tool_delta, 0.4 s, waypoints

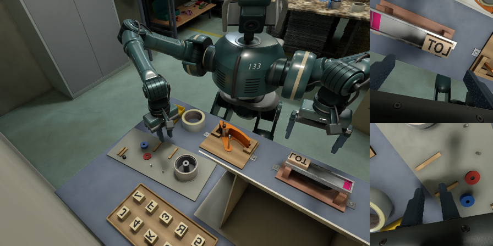R -113 587 536, 1 100 1, -79 1 -62, 24. L 319 503 413, 0 100 0, -87 0 49, 110. Base. Camera 1513, -5 70 71, 100 7 0

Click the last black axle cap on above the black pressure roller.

R428642525499499467500 L500500500 B500500500
